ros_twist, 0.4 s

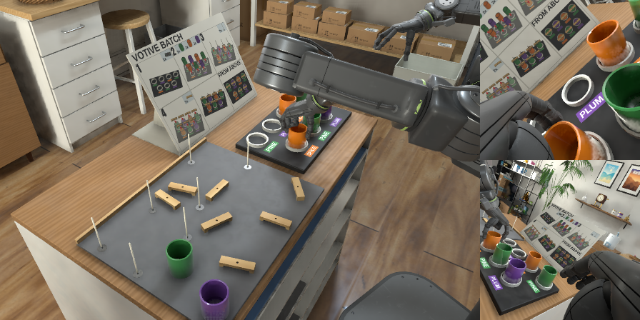R 520 -257 187, -3 44 -90, 59 73 34, 81, tips 13 -10 103, 18 89 104, 3 90 105, -11 90 102, -24 88 86. L 495 155 64, 0 1 -100, -93 -36 0, 46, tips 13 -6 104, 20 -65 105, 5 -65 105, -9 -36 47, -18 -35 43. Base. Camera -129 807 662, 63 -46 -62, -59 -81 1

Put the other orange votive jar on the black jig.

right_twist: {linear: {x: 0.000, y: 0.000, z: 0.000}, angular: {x: 0.00, y: 0.00, z: 0.00}}
right_gripper: {position: 0.081}
right_thumb: {thumb_x: 0.000, thumb_y: 0.000, thumb_z: 0.000}
right_index: {index_x: 0.000, index_y: 0.000, index_z: 0.000}
right_middle: {middle_x: 0.000, middle_y: 0.000, middle_z: 0.000}
right_ring: {ring_x: 0.000, ring_y: 0.000, ring_z: 0.000}
right_little: {little_x: 0.000, little_y: 0.000, little_z: 0.000}
left_twist: {linear: {x: 0.000, y: 0.000, z: 0.023}, angular: {x: 0.00, y: 0.00, z: 0.00}}
left_gripper: {position: 0.064}
left_thumb: {thumb_x: 0.000, thumb_y: 0.035, thumb_z: 0.000}
left_index: {index_x: 0.000, index_y: -0.035, index_z: 0.000}
left_middle: {middle_x: 0.000, middle_y: -0.035, middle_z: 0.001}
left_ring: {ring_x: 0.000, ring_y: 0.003, ring_z: 0.003}
left_little: {little_x: 0.000, little_y: 0.000, little_z: 0.000}
cmd_vel: {linear: {x: 0.000, y: 0.000}, angular: {z: 0.000}}
